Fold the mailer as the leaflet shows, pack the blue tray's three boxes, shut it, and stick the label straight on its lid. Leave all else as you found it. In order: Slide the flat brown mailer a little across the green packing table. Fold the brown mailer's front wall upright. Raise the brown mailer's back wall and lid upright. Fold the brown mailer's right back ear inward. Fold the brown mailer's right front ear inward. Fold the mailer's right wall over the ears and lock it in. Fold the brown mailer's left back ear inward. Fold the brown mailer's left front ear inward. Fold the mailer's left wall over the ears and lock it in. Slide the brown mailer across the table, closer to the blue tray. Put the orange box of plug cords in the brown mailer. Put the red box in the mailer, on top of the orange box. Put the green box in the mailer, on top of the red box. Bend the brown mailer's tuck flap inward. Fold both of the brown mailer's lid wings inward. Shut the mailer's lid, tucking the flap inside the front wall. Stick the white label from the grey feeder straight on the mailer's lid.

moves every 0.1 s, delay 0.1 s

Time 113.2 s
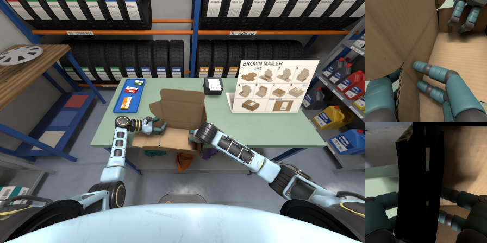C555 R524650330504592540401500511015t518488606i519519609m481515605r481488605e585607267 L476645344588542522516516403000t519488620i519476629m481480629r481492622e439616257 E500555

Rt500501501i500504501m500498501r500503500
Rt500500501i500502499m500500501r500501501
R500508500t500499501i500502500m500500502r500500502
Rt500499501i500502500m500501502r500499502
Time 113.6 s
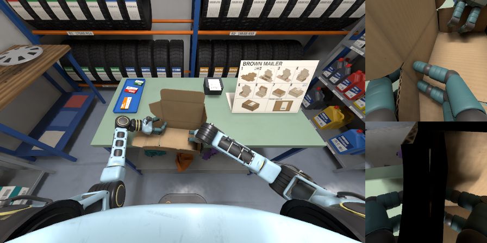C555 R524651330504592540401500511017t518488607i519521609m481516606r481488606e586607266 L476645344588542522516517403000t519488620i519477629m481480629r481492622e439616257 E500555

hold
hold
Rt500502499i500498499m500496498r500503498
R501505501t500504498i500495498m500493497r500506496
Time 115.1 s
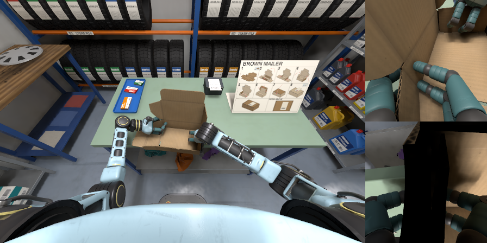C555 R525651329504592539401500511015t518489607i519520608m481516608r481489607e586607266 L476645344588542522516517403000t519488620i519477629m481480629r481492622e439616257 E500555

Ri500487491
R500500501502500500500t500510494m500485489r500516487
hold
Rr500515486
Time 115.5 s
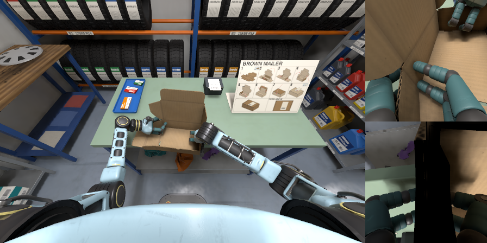C555 R525651329504592539401500511003t519493606i519512604m481511606r481492606e586607266 L476645344588542522516516403000t519488620i519477629m481480629r481492622e439616257 E500555

R499500501m500484487r500515485
Ri500492494
hold
R499502501
R499504501
R499506501
R499508501
R499509501
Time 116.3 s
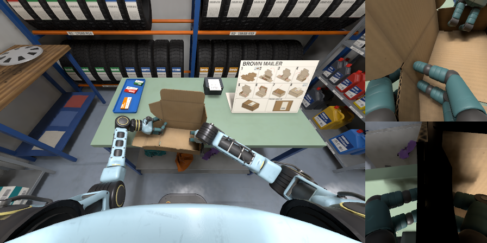C555 R525651329504592539401500511003t519493607i519512604m481512606r481493607e586607266 L476645344588542522516517403000t519488620i519477629m481480629r481492622e439616257 E500555

hold
Rt500509492i500492493m500485488r500514487
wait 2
R499509501t500505497i500496497m500492495r500508494
R499510501t500500501i500500501m500500501r500501500
Rt500498500i500502500m500502500r500498500
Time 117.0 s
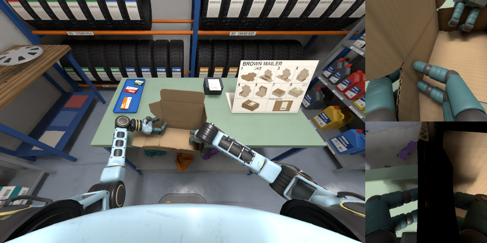C555 R525651329504592539401500511003t519493606i519513604m481512606r481493607e586607267 L476645344588542522516517403000t519488620i519477629m481480629r481492622e439616257 E500555

Rt500496500i500504500m500504500r500496500
Rt500492500i500507501m500506500r500492500
Rt500491501i500508503m500508502r500491501
Rt500492502i500504504m500503503r500493502
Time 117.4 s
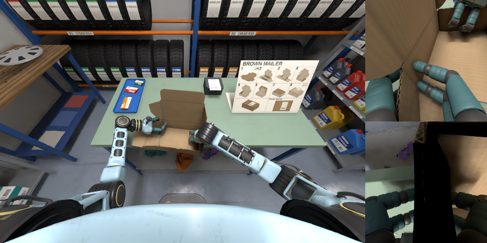C555 R525651329504592538401499511012t519488607i519516605m481516606r481488607e586607267 L476645344588542522516517403000t519488620i519477629m481480629r481492622e439616257 E500555

Rt500497502i500499503m500500502r500497502
Rt500500501
hold
Ri500498502
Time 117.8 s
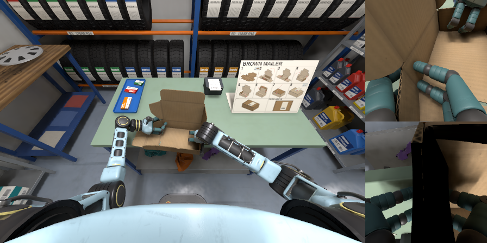C555 R525651329503592538401499511022t519481609i519519608m481518609r481482609e586607267 L476645344588542522516517403000t519488620i519477629m481480629r481492622e439616257 E500555

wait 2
R502508501t500505500i500496501m500496500r500505500
R502507501
R502505501t500505500i500496501m500496500r500505500
R501504501t500505500i500496501m500496500r500505500
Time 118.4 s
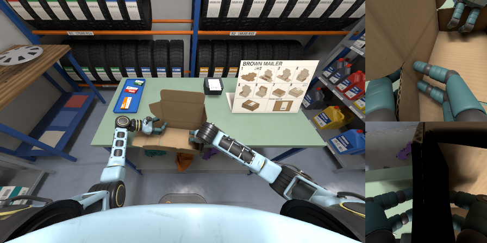C555 R525651329503592538401499511014t519485609i519515608m481516609r481485609e586607266 L476645344588542522516517403000t519488620i519477629m481480629r481492622e439616257 E500555

Rt500505500i500496501m500496501r500505500
Rt500505500i500500501m500496501r500505500
Rt500502498i500497498m500497498r500503497
Rt500506494i500490493m500490492r500510492
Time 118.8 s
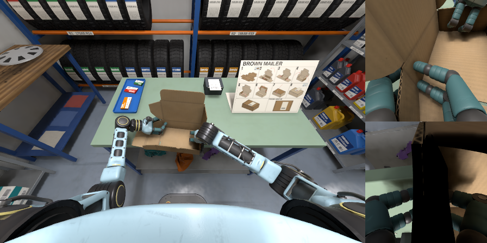C555 R525651329504592539401499511006t519490610i519512609m481512610r481489610e586607266 L476645344588542522516517403000t519488620i519477629m481480629r481492622e439616257 E500555

Rt500510490i500484486m500484485r500516485
R501504501t500511490i500483485m500483484r500517484
Ri500484486m500484485r500516485
hold
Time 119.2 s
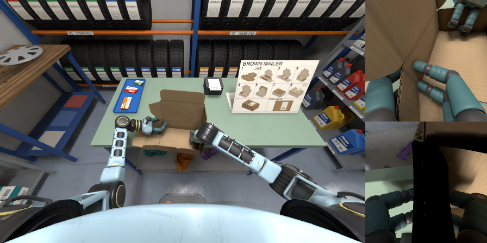C555 R525651329504592539401499511003t519491608i519510607m481510608r481491608e586607266 L476645344588542522516517403000t519488620i519477629m481480629r481492622e439616257 E500555

hold
L502508500497502499500t500498499i500514495m500515494r500491494
L502506501496504496500t500499500i500499500m500499500r500499500
L501505502496505495500t500502500i500498500m500498500r500502500
L500503504496506494500t500505501i500496500m500497500r500505501
L499499505496506493500t500519505i500490500m500490500r500521505
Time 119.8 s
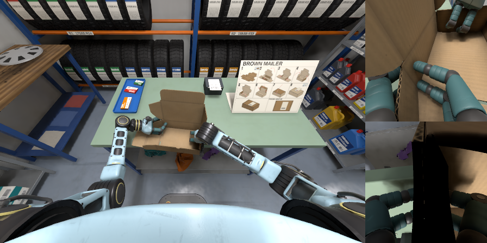C555 R525651329504592538401499511003t519491608i519510607m481510608r481491608e586607266 L476646343590539518514514402000t519488620i519475630m481478630r481492622e439615259 E500555

L499498504497506493500t499530509i500488501m500487501r500532508
L499497503497506493500t499531508i500493501m500492501r500538508
L499497502497506493500t500519505i500501501m500500501r500537506
L499497502497506493500i500506501m500506501r500532504
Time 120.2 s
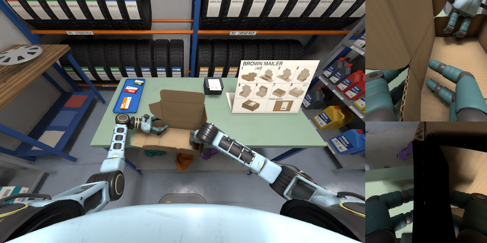C555 R525651329504592538401499511003t519491608i519510607m481510608r481491608e586607265 L476645344594533511508510401035t519516628i519465630m481468630r481512626e437613265 E500555

L498497503497506493500t500502501i500509500m500507500r500524502
L498497503497505493500t500501501i500508500m500505500r500515501
L498496503498505493500i500505500r500506501
L498495504498505493500r500487501
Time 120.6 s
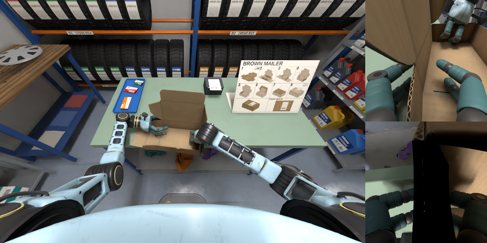C555 R525651328504592539401499511003t519491608i519510607m481510608r481491608e586607265 L475644345597525503502506400036t519524631i519472631m481474631r481543631e436610271 E500555

L498495504498505494500r500482500
Rt500510493m500484485 L499496502498504496500r500483500
hold
L500499500
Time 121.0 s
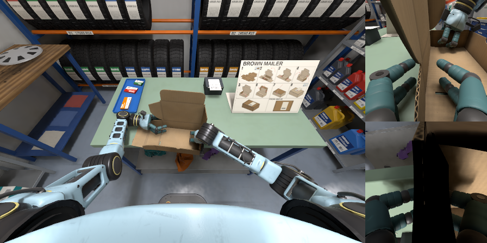C555 R525651328504592539401499511003t519491608i519510607m481510608r481491608e586607265 L475642346598518498497504400034t519525631i519475631m481475631r481532631e434605277 E500555

L499500500
L492500501499498500500
L483499502498496500500
L474498503498494501500
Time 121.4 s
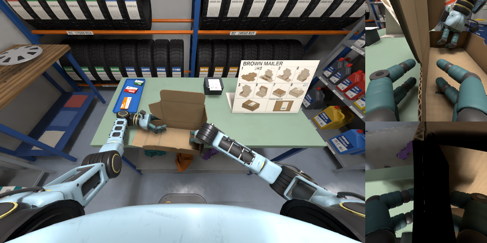C555 R525651328504592539401499511003t519491608i519510607m481510608r481491608e586607265 L474642346598517497496503400034t519525631i519475631m481475631r481526631e434604278 E500555

L466497504499494502500
L455494505502496506500
L446492506504497509500
L445491506505498511500
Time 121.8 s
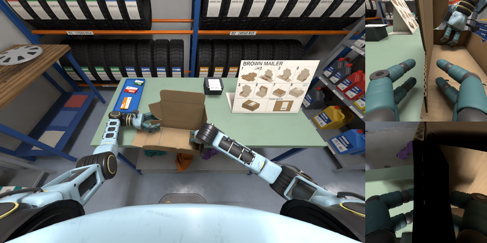C555 R525651328504592539401499511003t519491608i519510607m481510608r481491608e586607265 L463641348598520503502502400034t519525631i519475631m481475631r481526631e429605277 E500555

L452492505505499510500
L468494503
hold
hold
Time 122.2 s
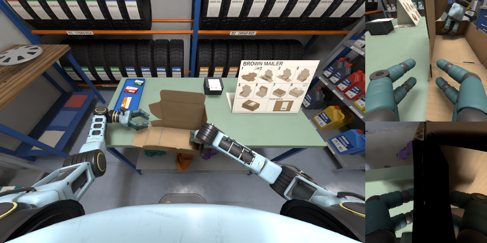C555 R525651329504592539401499511003t519491608i519510607m481510608r481491608e587607265 L448639350595530506504508400034t519525631i519475631m481475631r481526631e422602278 E500555

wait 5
L501499499
hold
hold
hold
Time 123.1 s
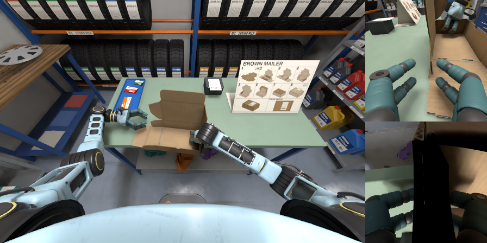C555 R525651328504592539401499511003t519491608i519510607m481510608r481491608e586607265 L446638350595531506503508400034t519525631i519475631m481475631r481526631e421601278 E500555

R501501502502499499500
R501498504502498499500
R500498508502496499500
R500498511501495500500
R500499513501493500500t500507494i500488490m500487488r500512490
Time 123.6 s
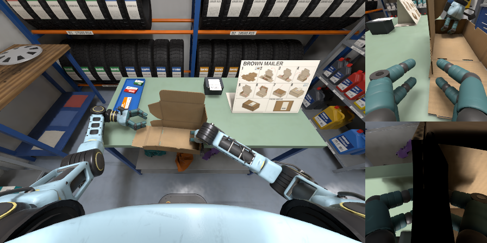C555 R525651329504592540400500509003t519491608i519510608m481510608r481491608e587607265 L446638350595531506503508400034t519525631i519475631m481475631r481526631e421601277 E500555

R500499513501493500500t500506495i500489491m500488489r500511491
R500502510501494500500
R500505507501496500500
Rt500507494i500488490
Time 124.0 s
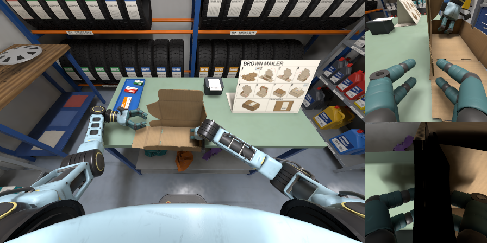C555 R524651334500591540400500501003t519491608i519511608m481510608r481491608e587606267 L446638349595531506503508400034t519525631i519475631m481475631r481526631e421601277 E500555

Rt500508494i500486489m500486487r500514489
R501504502501499499500t500509493i500485487m500485485r500515487
Rt500510492i500484486m500484484r500516486
hold
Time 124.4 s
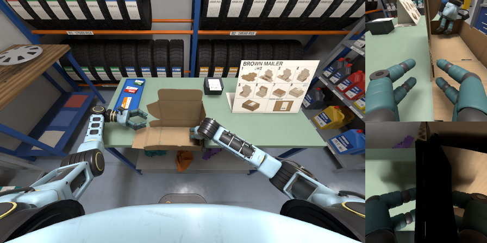C555 R524651335499592539400500500003t519491608i519510608m481510608r481491608e587605269 L446638350595531506503508400034t519525631i519475631m481475631r481526631e421601278 E500555

hold
L497498500507504503500t500495500i500505500m500504500r500494500
L493497502515508506500
L489495503523512509500t500495500i500505500m500504500r500494500
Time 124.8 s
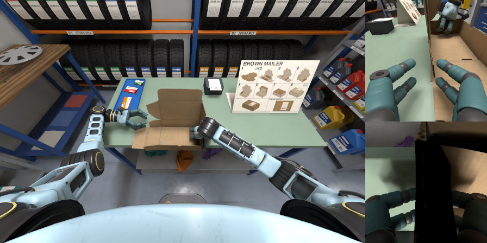C555 R524651335500592539400500499003t519491608i519510608m481510608r481491608e586605269 L446638350595531505502510401032t519524631i519476631m481475631r481525631e421601278 E500555

R502504500 L487494504527514511500t500495500i500505500m500504500r500494500
L486493504529515512500t500495500i500505500m500504500r500494500
L486493504529516512500t500495500i500505500m500504500r500494500
L487494504529517512500t500495500i500505500m500504500r500494500
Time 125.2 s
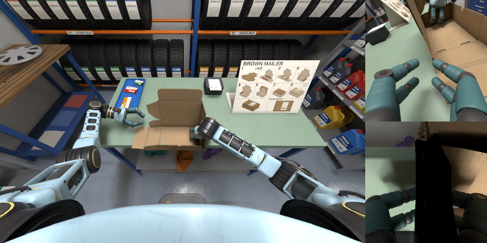C555 R524651335500592539400500499003t519491608i519510608m481510608r481491608e587605269 L442637351591541502486536408019t519517631i519482631m481480631r481517631e418598280 E500555

L489495505529518512500t500495500i500505500m500504500r500495500
L493498505529519512500t500496500i500505500m500504500
L497501506529520511500i500504500m500504500
L503505506527521511500m500504500
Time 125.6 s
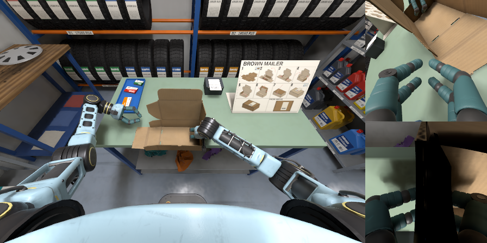C555 R524651335500592539400500499003t519491608i519510608m481510608r481491608e587605269 L438636352585553500463560429007t519511631i519487631m481485631r481511631e416596281 E500555

L509509507526523511500m500504500
L516513508525524510500t500497499i500504498m500504499r500494498
L520515509523525510500t499500500i500501500m500502500r500499500
L520515508521523509500t500501500
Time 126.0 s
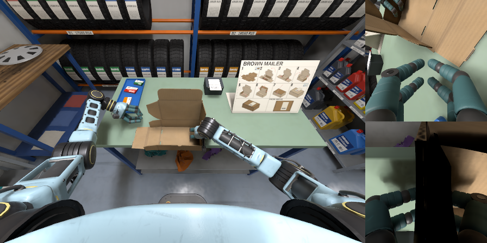C555 R524651335500592539400500499003t519491608i519510608m481510608r481491608e587605269 L439639355578563497441571462003t519510631i519490631m481489631r481510631e417594283 E500555

L518513507517519508500t500501501i500499501
L513509504512513506500
Li500499500r500501500
hold
